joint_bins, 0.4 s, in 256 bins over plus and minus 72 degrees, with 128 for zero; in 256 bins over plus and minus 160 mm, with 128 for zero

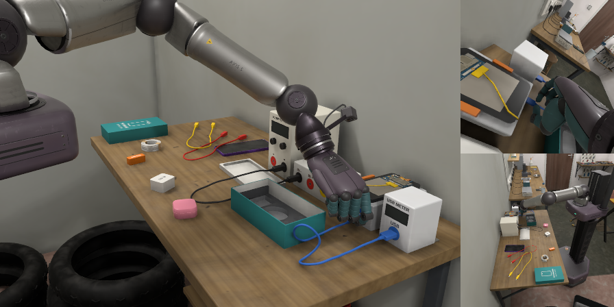R joints -9 86 -62 85 50 30 62, 501 -366 16, 12 -7 -99, -31 -95 3, 2, tips 17 34 106, 19 57 108, 7 45 63, -10 43 56, -22 42 51. Torso joints 791. Base. Camera -145 -692 408, 67 65 -35, 70 -72 0

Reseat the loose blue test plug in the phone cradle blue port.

128 129 127 126 127 130 130 26 128 123 129 127 135 129 128 127 132 128 127 131 128 127 130 128 128 128 128
